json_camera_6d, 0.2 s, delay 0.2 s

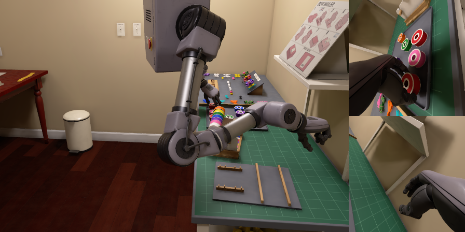R 464 93 976, 41 80 43, 80 -55 26, 30, tips 15 24 124, 22 69 125, 5 69 126, -11 40 66, -27 38 59. L 244 -67 1844, 30 76 58, -64 -29 71, 52, tips 15 -13 124, 24 -80 125, 5 -80 125, -11 -40 62, -27 -38 57. Base. Camera 670, 0 -93 -38
{"right": {"position": [0.464, 0.093, 0.976], "rotation": [-0.438, -0.237, 0.867, 0.799, -0.545, 0.255], "gripper": 0.030, "thumb": [0.015, 0.024, 0.124], "index": [0.022, 0.069, 0.125], "middle": [0.005, 0.069, 0.126], "ring": [-0.011, 0.040, 0.066], "little": [-0.027, 0.038, 0.059]}, "left": {"position": [0.244, -0.067, 1.844], "rotation": [-0.708, 0.585, -0.397, -0.640, -0.292, 0.710], "gripper": 0.052, "thumb": [0.015, -0.013, 0.124], "index": [0.024, -0.080, 0.125], "middle": [0.005, -0.080, 0.125], "ring": [-0.011, -0.040, 0.062], "little": [-0.027, -0.038, 0.057]}, "base": [0.000, 0.000, 0.000]}

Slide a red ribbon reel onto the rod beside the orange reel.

{"right": {"position": [0.464, 0.093, 0.977], "rotation": [-0.438, -0.237, 0.867, 0.799, -0.545, 0.255], "gripper": 0.030, "thumb": [0.015, 0.024, 0.125], "index": [0.023, 0.069, 0.125], "middle": [0.005, 0.069, 0.126], "ring": [-0.012, 0.040, 0.065], "little": [-0.027, 0.038, 0.059]}, "left": {"position": [0.244, -0.099, 1.768], "rotation": [-0.710, 0.477, -0.518, -0.667, -0.218, 0.713], "gripper": 0.037, "thumb": [0.016, -0.027, 0.122], "index": [0.023, -0.072, 0.124], "middle": [0.005, -0.071, 0.123], "ring": [-0.011, -0.041, 0.058], "little": [-0.027, -0.038, 0.054]}, "base": [0.000, 0.000, 0.000]}
